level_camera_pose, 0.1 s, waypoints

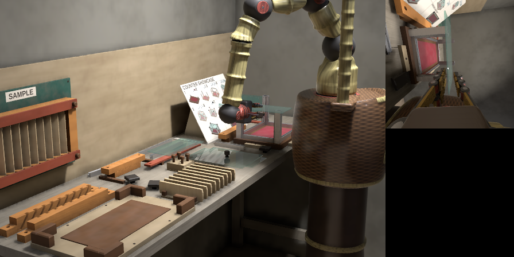R 280 512 2324, 51 14 85, 7 -99 12, 22. Base. Camera 1556, 0 25 97, 100 1 0
R570628831551514585507401512022 B500500500

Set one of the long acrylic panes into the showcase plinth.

R572631830551503586501400503022
